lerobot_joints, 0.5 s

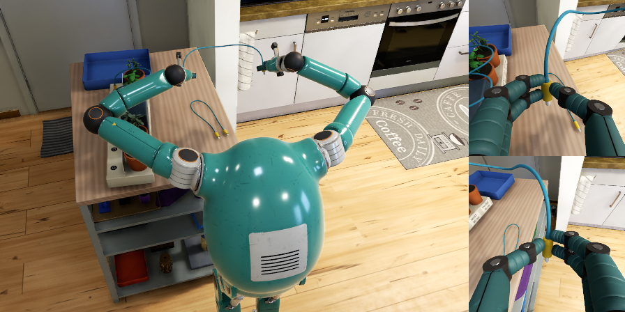R joints 88 70 -35 122 58 -81 143, 583 -166 315, 80 21 -56, 26 -97 1, 5, tips 0 -11 144, 12 11 146, -12 12 147. L joints 105 80 -59 123 -118 68 -28, 580 167 316, 80 -21 -56, -25 -97 -1, 5, tips 0 11 144, 12 -11 146, -12 -11 146. Torso joints 431. Base. Camera -876 315 1293, 69 -17 -70, -22 -97 2
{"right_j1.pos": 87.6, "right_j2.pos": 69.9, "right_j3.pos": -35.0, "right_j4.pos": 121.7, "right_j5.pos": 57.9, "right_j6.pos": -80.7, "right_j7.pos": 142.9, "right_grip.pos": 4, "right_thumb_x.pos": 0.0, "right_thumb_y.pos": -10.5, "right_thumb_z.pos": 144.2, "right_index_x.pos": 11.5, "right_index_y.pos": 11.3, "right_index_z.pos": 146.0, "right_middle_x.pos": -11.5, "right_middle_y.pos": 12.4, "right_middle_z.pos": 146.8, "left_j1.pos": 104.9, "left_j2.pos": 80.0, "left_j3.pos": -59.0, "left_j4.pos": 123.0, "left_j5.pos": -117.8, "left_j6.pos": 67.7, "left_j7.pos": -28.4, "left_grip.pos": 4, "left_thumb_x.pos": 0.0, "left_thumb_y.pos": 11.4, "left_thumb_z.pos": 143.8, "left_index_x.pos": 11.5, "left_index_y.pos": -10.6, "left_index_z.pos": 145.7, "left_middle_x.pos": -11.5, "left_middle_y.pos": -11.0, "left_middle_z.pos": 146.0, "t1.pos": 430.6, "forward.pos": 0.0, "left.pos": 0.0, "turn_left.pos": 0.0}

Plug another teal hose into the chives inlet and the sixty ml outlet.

{"right_j1.pos": 87.7, "right_j2.pos": 69.7, "right_j3.pos": -35.1, "right_j4.pos": 121.8, "right_j5.pos": 57.8, "right_j6.pos": -80.9, "right_j7.pos": 143.1, "right_grip.pos": 0, "right_thumb_x.pos": 0.0, "right_thumb_y.pos": 19.2, "right_thumb_z.pos": 125.5, "right_index_x.pos": 11.5, "right_index_y.pos": -12.6, "right_index_z.pos": 134.0, "right_middle_x.pos": -11.5, "right_middle_y.pos": -14.7, "right_middle_z.pos": 132.7, "left_j1.pos": 104.8, "left_j2.pos": 80.3, "left_j3.pos": -58.9, "left_j4.pos": 123.2, "left_j5.pos": -117.8, "left_j6.pos": 67.5, "left_j7.pos": -28.4, "left_grip.pos": 0, "left_thumb_x.pos": 0.0, "left_thumb_y.pos": -16.6, "left_thumb_z.pos": 126.7, "left_index_x.pos": 11.5, "left_index_y.pos": 11.7, "left_index_z.pos": 134.2, "left_middle_x.pos": -11.5, "left_middle_y.pos": 13.7, "left_middle_z.pos": 133.1, "t1.pos": 430.6, "forward.pos": -19.1, "left.pos": 31.3, "turn_left.pos": -6.7}
